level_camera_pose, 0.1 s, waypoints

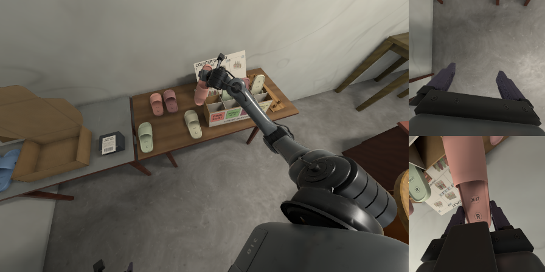R 10 475 650, -22 52 83, -95 -30 -7, 59. L -341 719 -202, -35 93 13, 91 30 29, 94. Base. Head -49 60. Camera 1586, 0 87 50, 100 0 0
R502619412478552583405470493059 L415680199465593513591530529094 B500500500 E500500

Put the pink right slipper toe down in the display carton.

R510615419477545586403496476056 L415680199466593513591529530094 E504501
